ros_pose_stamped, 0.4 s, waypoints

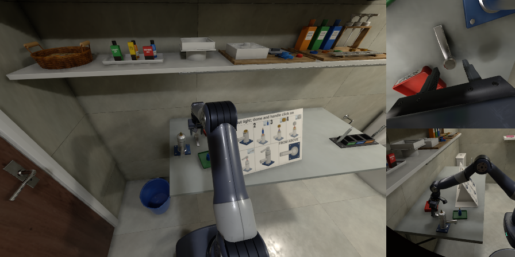R 688 -29 45, 20 -2 -98, 8 100 0, 57. Base. Head -12 40. Camera 25 136 667, 74 -16 -65, -21 -98 0
pose: {position: {x: 0.6883, y: -0.0287, z: 0.0452}, orientation: {x: 0.041, y: 0.994, z: -0.005, w: 0.100}}
gripper: {position: 0.0574}
base: {forward: 0.0000, left: 0.0000, turn_left: 0.000}
head: {pan: -0.210, tilt: 0.705}

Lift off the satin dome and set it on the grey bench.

pose: {position: {x: 0.6705, y: -0.0064, z: 0.1544}, orientation: {x: 0.040, y: 0.998, z: -0.006, w: 0.056}}
gripper: {position: 0.0700}
base: {forward: 0.0000, left: 0.0000, turn_left: -0.001}
head: {pan: -0.212, tilt: 0.705}
